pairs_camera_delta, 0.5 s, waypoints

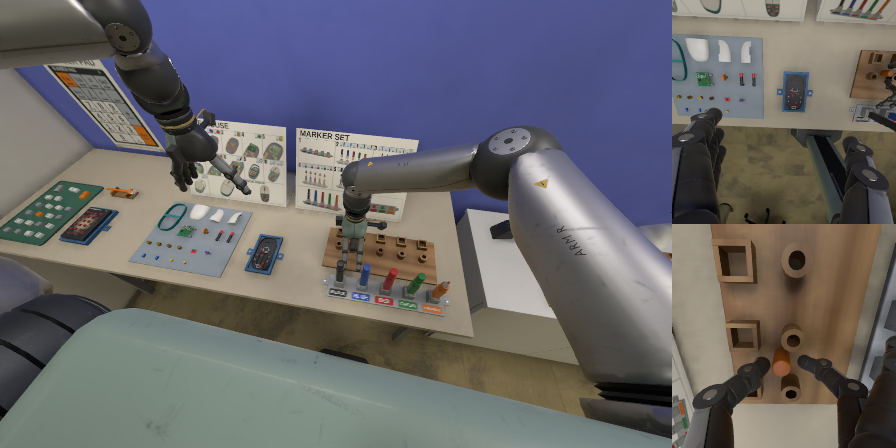R 57 62 773, 1 58 81, -9 81 -58, 29, tips 0 -24 145, 23 102 129, 0 23 146, -23 103 129. L -286 -95 533, 0 58 81, 98 17 -12, 126, tips 0 76 145, 23 -74 147, 0 -74 147, -23 -74 147. Base. Camera 707, 0 -58 -81

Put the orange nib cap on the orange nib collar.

R: position x=+0 y=+0 z=+1 rotation rx=+0.2 ry=+0.0 rz=+0.2 grip=-11 thumb thumb_x=+0 thumb_y=+7 thumb_z=+0 index index_x=+0 index_y=-1 index_z=+0 middle middle_x=+0 middle_y=-5 middle_z=+0 ring ring_x=+0 ring_y=+0 ring_z=+0 | L: position x=+0 y=+0 z=+0 | base forward=+0 left=+0 turn_left=+0.0
